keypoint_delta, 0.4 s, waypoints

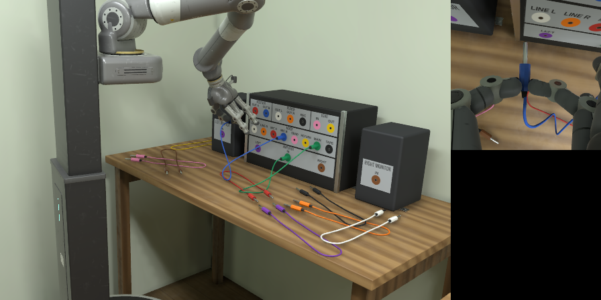R 36 408 1889, 34 88 33, 73 -3 -69, 7, tips 0 -18 158, 30 98 175, 0 13 160, -30 97 175. Camera 599, 1 27 96, 100 -3 0

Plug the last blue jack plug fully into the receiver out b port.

R558450473511499491497501498t500519487i500496501m500471480r500498501
